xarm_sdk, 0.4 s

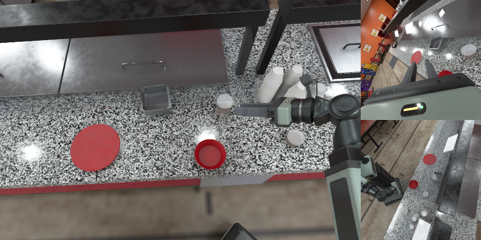R 395 527 382, -33 81 -48, 83 1 -56, 28. Camera 39 416 1015, 29 32 -90, 68 -74 -4
arm.set_servo_cartesian([394.7, 526.6, 382.4, -131.0, -42.4, 52.7])
arm.set_gripper_position(217)

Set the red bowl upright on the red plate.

arm.set_servo_cartesian([394.8, 526.6, 338.5, -130.1, -42.8, 52.1])
